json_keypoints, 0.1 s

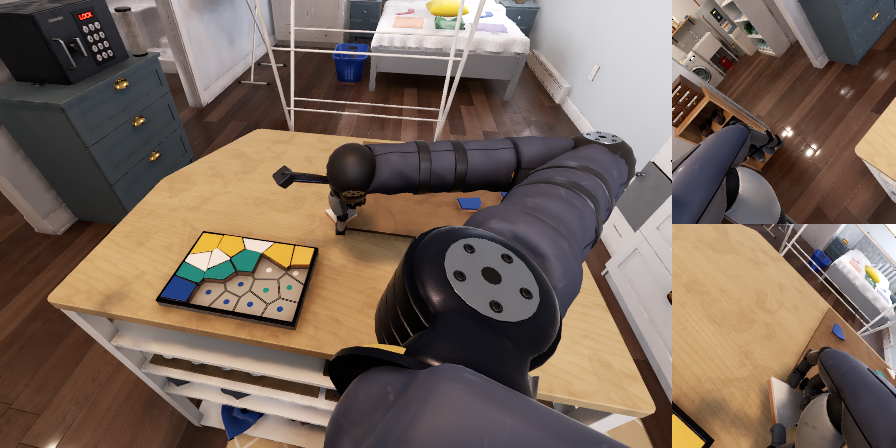R 310 -488 48, 0 0 -100, 48 -88 0, 26, tips 16 19 107, 16 75 107, 6 45 63, -10 42 56, -22 42 51. L 610 -9 232, 1 0 -100, -100 0 -1, 96, tips 15 12 123, 21 -106 124, 4 -106 125, -13 -107 122, -28 -104 102. Base. Head -61 44. Camera 89 -72 496, 35 -63 -70, -88 -48 0
{"right": {"points": [310.0, -488.6, 168.4, 299.1, -467.8, 48.4, 321.4, -508.4, 48.3], "thumb": [16.5, 18.9, 106.7], "index": [16.2, 75.3, 107.4], "middle": [6.4, 45.2, 62.5], "ring": [-10.0, 42.2, 56.1], "little": [-21.7, 41.6, 50.7]}, "left": {"points": [609.0, -9.2, 352.3, 551.8, -8.9, 231.9, 667.8, -8.5, 232.7], "thumb": [15.1, 12.0, 123.1], "index": [21.1, -105.7, 124.2], "middle": [4.0, -106.2, 125.3], "ring": [-12.5, -106.9, 121.5], "little": [-28.1, -104.4, 102.2]}, "base": [0.0, 0.0, 0.000], "head": [-1.067, 0.772]}

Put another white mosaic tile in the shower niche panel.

{"right": {"points": [336.4, -434.4, 167.8, 332.1, -419.4, 47.8, 339.5, -449.5, 47.8], "thumb": [17.1, 26.5, 104.7], "index": [17.2, 67.8, 105.4], "middle": [6.4, 44.3, 63.1], "ring": [-10.4, 41.7, 56.6], "little": [-21.3, 41.6, 50.6]}, "left": {"points": [609.7, -8.9, 352.1, 552.2, -8.7, 231.9, 668.2, -8.3, 232.4]}, "head": [-1.065, 0.772]}
